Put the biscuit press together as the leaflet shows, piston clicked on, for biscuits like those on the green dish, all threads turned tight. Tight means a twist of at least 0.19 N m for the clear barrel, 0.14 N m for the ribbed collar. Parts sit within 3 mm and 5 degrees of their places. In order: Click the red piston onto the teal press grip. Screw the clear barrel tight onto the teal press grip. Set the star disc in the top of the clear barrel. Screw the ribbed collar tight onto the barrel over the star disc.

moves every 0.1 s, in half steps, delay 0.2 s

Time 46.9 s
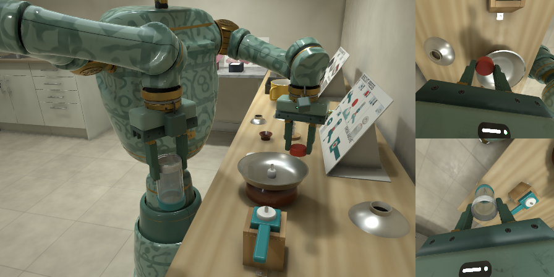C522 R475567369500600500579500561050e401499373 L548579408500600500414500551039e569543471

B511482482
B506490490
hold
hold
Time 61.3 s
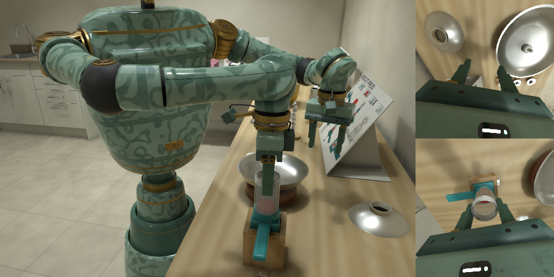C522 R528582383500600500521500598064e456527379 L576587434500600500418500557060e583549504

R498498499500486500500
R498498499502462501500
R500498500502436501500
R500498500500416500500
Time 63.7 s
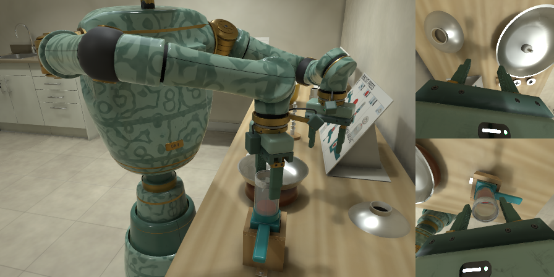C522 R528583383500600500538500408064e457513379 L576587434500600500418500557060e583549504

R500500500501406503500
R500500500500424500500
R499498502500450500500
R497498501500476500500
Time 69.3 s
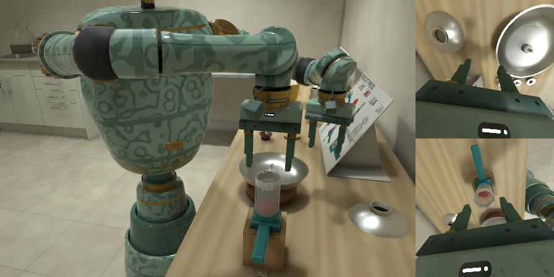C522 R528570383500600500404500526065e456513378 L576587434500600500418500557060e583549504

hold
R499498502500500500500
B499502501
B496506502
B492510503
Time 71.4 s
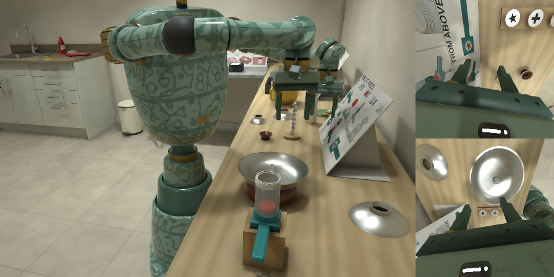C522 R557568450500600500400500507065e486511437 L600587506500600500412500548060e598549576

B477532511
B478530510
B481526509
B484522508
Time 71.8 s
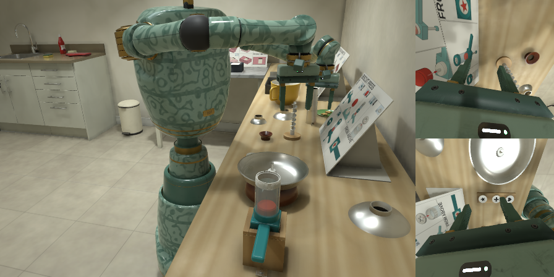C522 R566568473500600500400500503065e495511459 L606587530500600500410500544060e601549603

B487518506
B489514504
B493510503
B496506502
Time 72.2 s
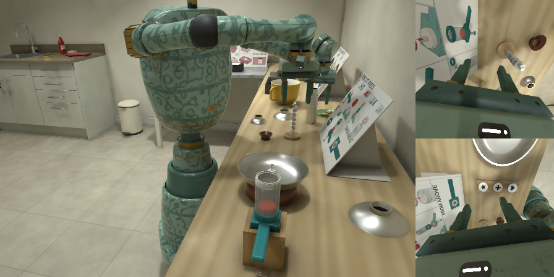C522 R569568485500600500400500501065e499511468 L608587543500600500409500542060e602549613

hold
hold
hold
hold
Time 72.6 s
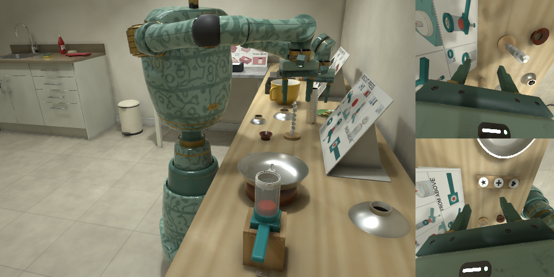C522 R571568489500600500400500501065e500511471 L609587547500600500409500542060e603549618

hold
R500518500500488500497 L513494518500496500528
R499542497500474500500 L528490537500490500500
R500566500500460500500 L544484557500484500500
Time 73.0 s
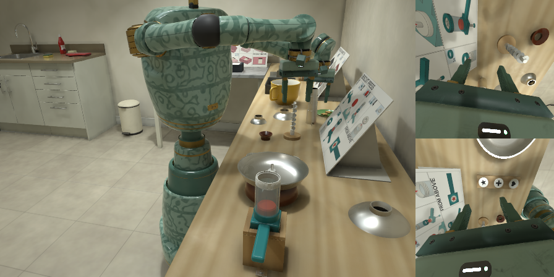C522 R570568489500600500400500501065e500511471 L609587547500600500409500542060e603549618

R501582498499450502500 L555480572500480500500
R501594498499442502500 L562478583500478500500
R501596498500440500500 L562480583500478500500
R501598498500440500500 L566482580500476500500e488474553
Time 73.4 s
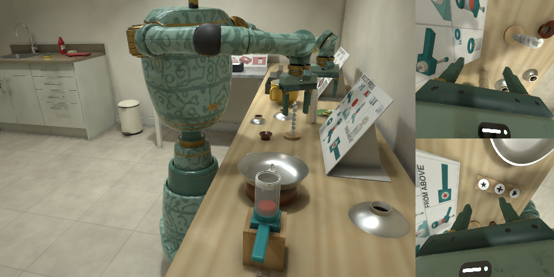C522 R571584488500600500405499468062e502521472 L619584561500600500405500530088e602542632

R502596496500440500500 L573486575500476500500
R502588496500446500500 L584502560502476501500
R502578496500452500500 L592516544502476501500
R501562498500464500500 L598530525501476498500
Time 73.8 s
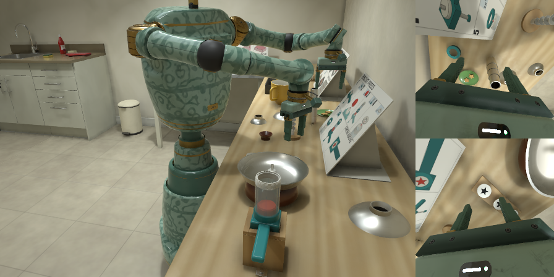C522 R571605487499600500428499430062e503532475 L635581577500600499401500513088e600538639

R500540500501478498500 L597540513501476498500
R500518500501490498500 L587552507501476498500
L575566504502478496500
L551586502502482496500
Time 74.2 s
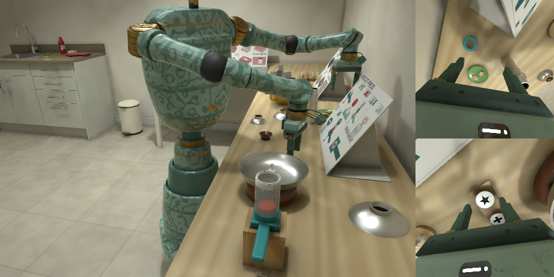C522 R572616487500600500445500416062e504538478 L653586582498600500400498497088e602541632

L524598501502486496500
L509600500500488496500
L501590498500490496500
L497570496
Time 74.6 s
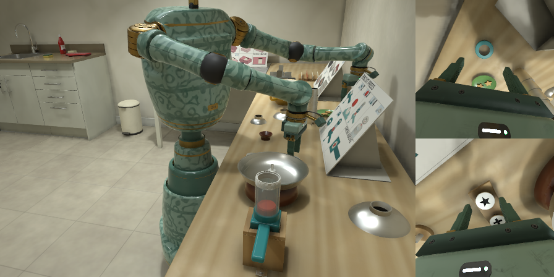C522 R572617487500600500446500416062e504538478 L665607584498600500402498482088e602550618

L497548496501496498500
L499522497
hold
hold
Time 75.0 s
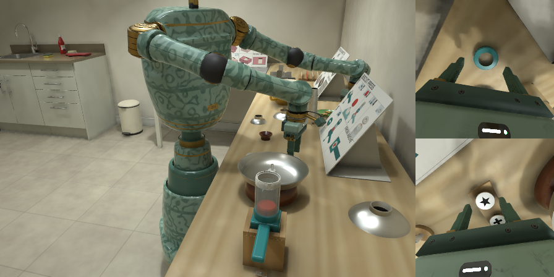C522 R572617487500600500446500416062e504538478 L665620584499600500403499477088e601553615

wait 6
R499498502
hold
R499500502
hold
hold
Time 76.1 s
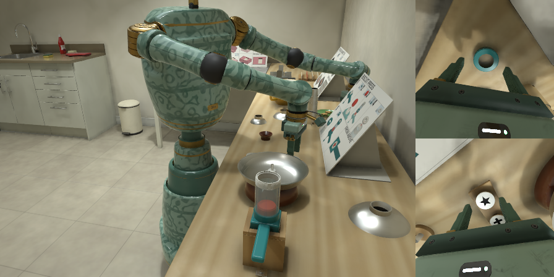C522 R572617487500600500446500416062e504538478 L665620583500600500403500477088e601554615

R500510500 L498512495
R498520499 L499524488
R499520497 L498528490
R499510497 L499520497
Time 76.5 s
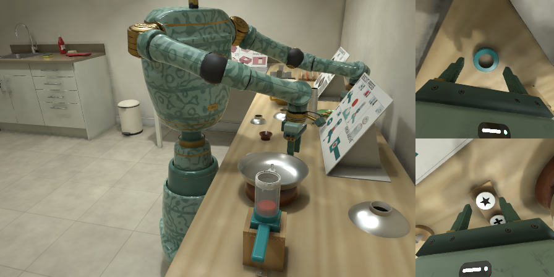C522 R572619487500600500446500416062e504540479 L665622583500600500403500477088e601554612

R499504502 L499510502
R499500502498500499500
hold
hold
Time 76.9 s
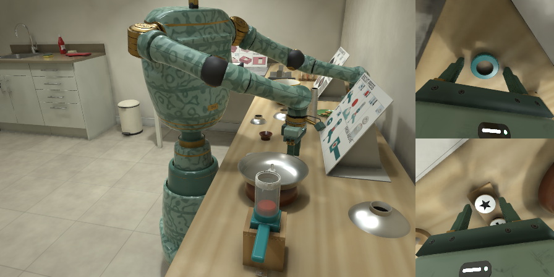C522 R572621487500600500446500416062e504541480 L665626582500600500403500477088e600555610

hold
R500498500500500500460 L499500502500500500460
R500498500500500500460 L500500500500500500460
R499500502500500500460 L498498499500500500460
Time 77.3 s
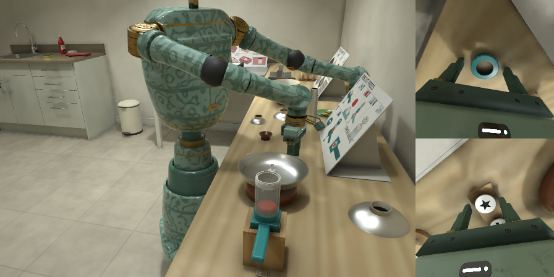C522 R572621487500600500446500416045e504541480 L665626582500600500403500477084e600555610

R499500502500500500490 L498498499500500500460
R497498501500500500490 L499498502500500500490
R498500499500500500490 L500498500500500500490
L500498500500500500490
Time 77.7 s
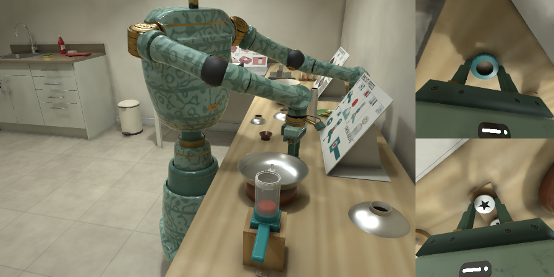C522 R572621487500600500446500416044e504541480 L665626582500600500403500477058e600555610

hold
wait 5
L499498502
hold
hold
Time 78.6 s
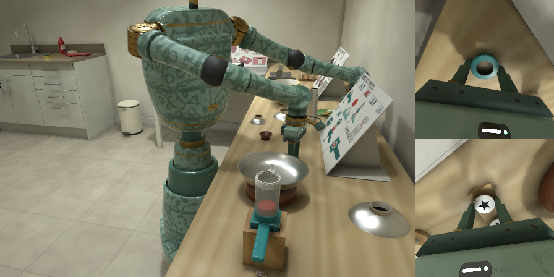C522 R572621487500600500446500416044e504541480 L665626582499600500403500477058e601555610

hold
R499482502 L500478500
R499462502 L500452500
R500448500 L499426502
R500440500 L497408501
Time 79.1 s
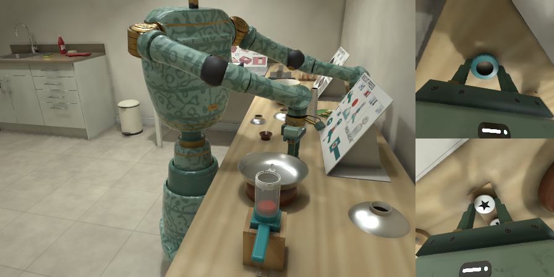C522 R572620487500600500446500416044e504540479 L665624582500600500403500477058e601555611

R497426501 L497398501
R493412501500498500500 L493396501500498500500
R486402506502494501500 L474398502500494500500
R476404510501492503500 L452408502499488502500
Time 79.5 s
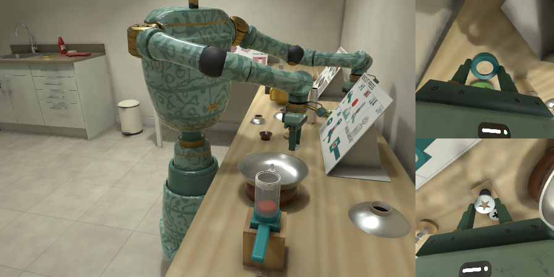C522 R572607487500600500446500416044e503532475 L665606582500600500403500477058e602550618

R467406514501490503500 L430424504499482502500
R462410516502486501500 L413440506499478502500
R461418518502486501500 L403450503501474503500
R465426515499486502500 L403454496500470504500
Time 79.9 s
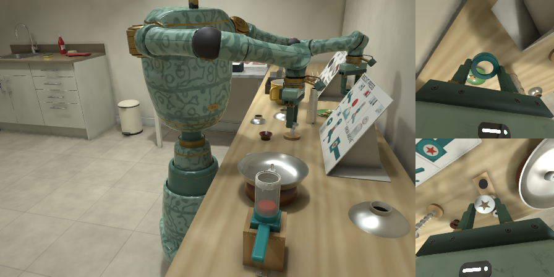C522 R567586489500600499451500413044e499518469 L656587582502600500405501469058e602543630

R474446511501490503500 L408460476500456504500
R482464509502494501500 L411466455498440504500
R489482503500496500500 L419474435499428502500
L428478421499420502500
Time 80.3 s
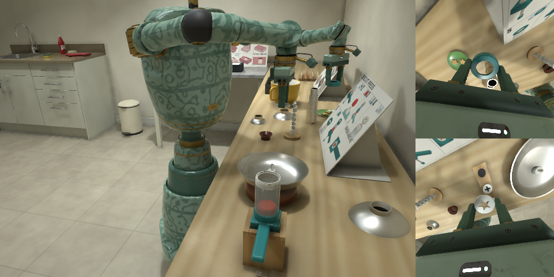C522 R560571492500600500460500408044e494507466 L636577581501600500415501447058e599534642

L435480413501416503500
L435482413499416502500
L440482421500422500500
L446482431500430500500
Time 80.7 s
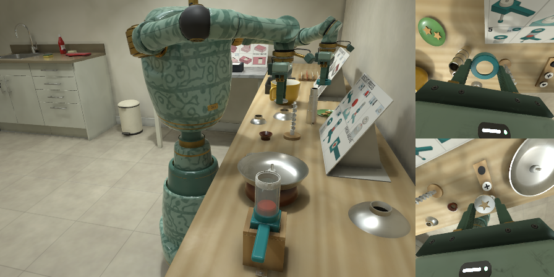C522 R559569493500600499462500408044e493506465 L618572563500600500464500407058e604533630

L458486446500446500500
L471492464498464499500
L484496483498482499500
hold
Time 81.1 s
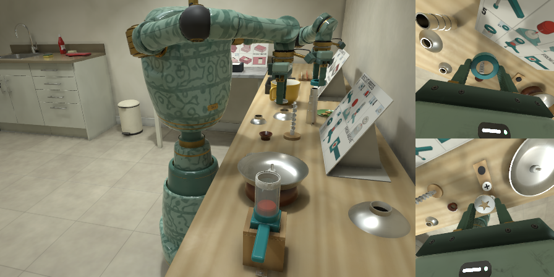C522 R559569493500600499462500408044e493506465 L609569550500600501506501400058e607530620

hold
L500498500
hold
B501498499
B504495498
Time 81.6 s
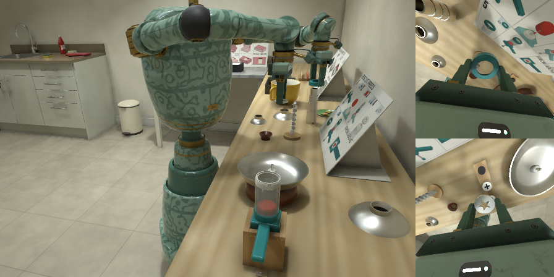C522 R559569493500600500462500408044e493506465 L607569548500600500514500401058e607530618

B507490497
B509486496
B512483495
B515479493
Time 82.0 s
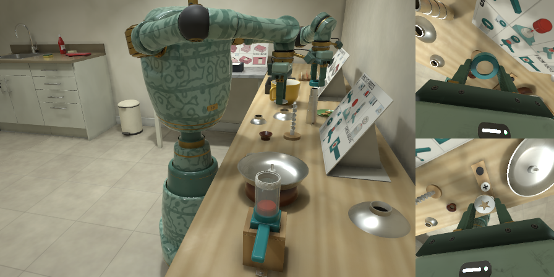C522 R558569489500600499461499408044e491506461 L606569543500600500514500401058e607530613

B516475492
B518471491
B521469490
B523467490
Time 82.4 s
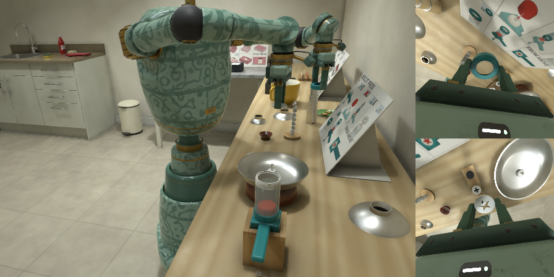C522 R553569476500600499459499409044e485506448 L603569530500600500511500401058e605530597

B523465489
B525463488
B526462488
B526461488
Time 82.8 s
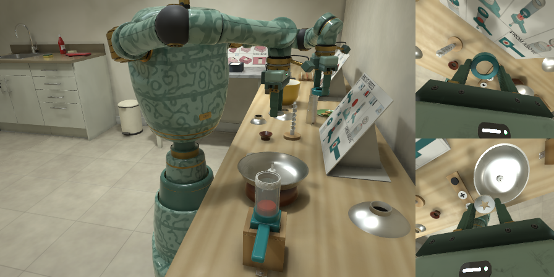C522 R546569456500600499456499410044e477506430 L598569508500600500508500400058e601530575

B526461488
B526461488
B525462488
B525462488
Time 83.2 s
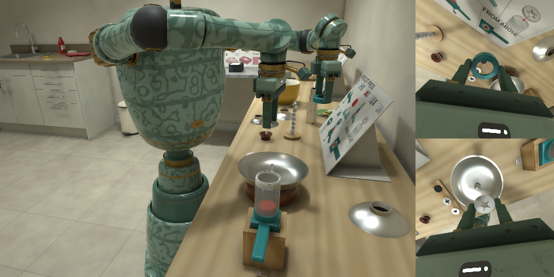C522 R538569437500600500454500411044e470506415 L591569487500600500505500400058e598530557

B524464489
B523466489
B521469490
B519471491
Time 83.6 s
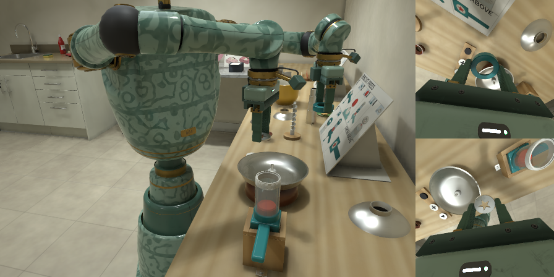C522 R528569413500600500450500413044e457506393 L583569462500600500501500400058e592530529

B517474492
B515478493
B513481494
B510485495
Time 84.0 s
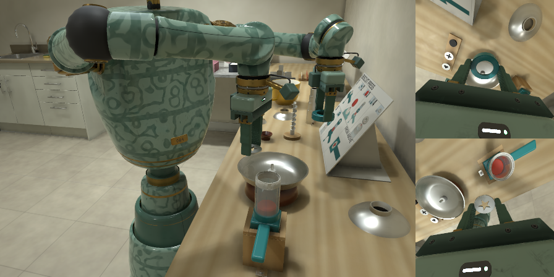C522 R520569398500600500448500415044e450506380 L576569445500600500498500400058e587530513

B507489497
B504494498
B502497499
hold
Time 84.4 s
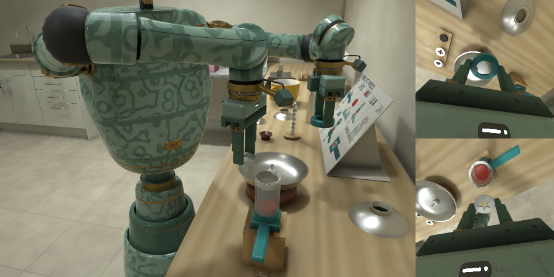C522 R517569391500600500447500415044e447506375 L573569437500600500497500400058e586530507

hold
hold
R514504491
R530510482500502500500
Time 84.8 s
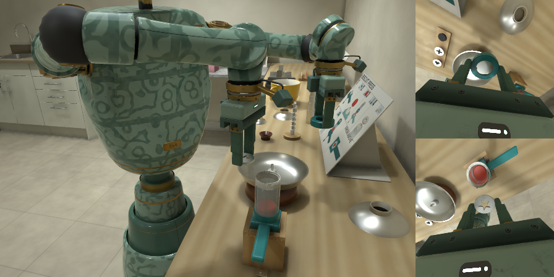C522 R516569390500600500447500415044e446506374 L573569436500600500497500400058e585530506

R541516474500504500500
R545516472498504499500
R538514475498504499500
R527514483
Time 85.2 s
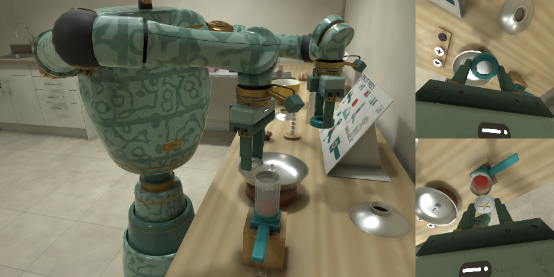C522 R523572386499600500445500416044e453509378 L573569436500600500497500400058e585530506

R514512491
R504512497
R500510500
R500508500501500498500
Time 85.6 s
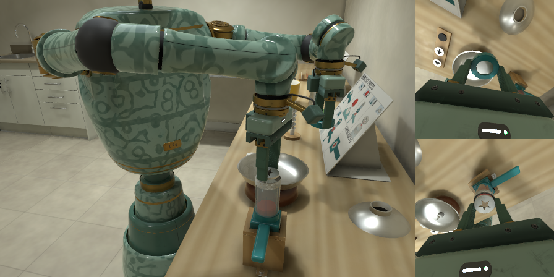C522 R528575383500600500444500417044e457511381 L573569436500600500497500400058e585530506

hold
hold
hold
R499504502499500502510
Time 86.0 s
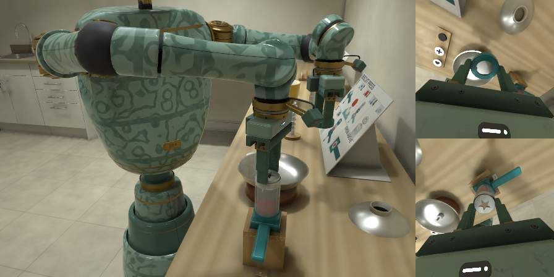C522 R528576383501600500444501417044e456512380 L573569436500600500497500400058e585530506

R500504500499500502507
R500502500
hold
R497492501
